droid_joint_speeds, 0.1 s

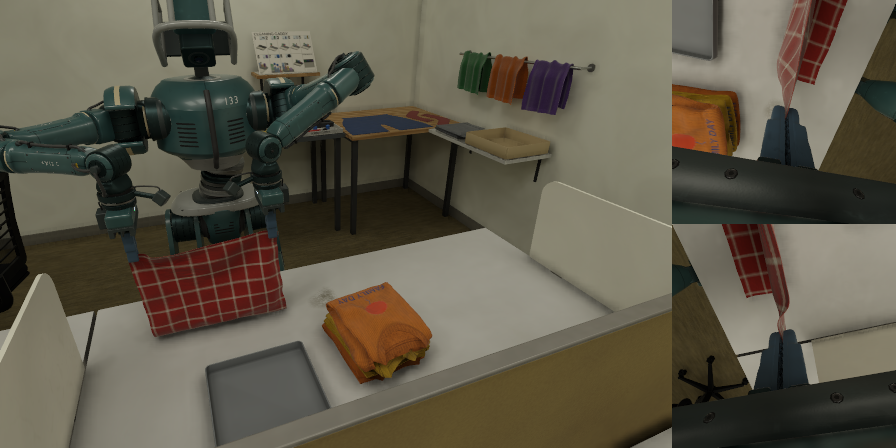R joints 91 52 -91 112 91 -90 -31, 422 -217 247, -1 -1 -100, 100 0 -1, 2. L joints 118 23 -123 106 -69 65 -19, 422 87 246, -1 1 -100, -100 0 1, 2. Torso joints 429. Base. Camera 1276 -63 706, -83 31 -46, 35 94 0

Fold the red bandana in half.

[-0.12, -0.10, -0.04, -0.26, -0.11, 0.11, -0.15, 0.96, -0.17, -0.07, -0.03, -0.26, -0.05, -0.02, -0.14, 1.00, 0.000, 0.000, 0.000, 0.00]
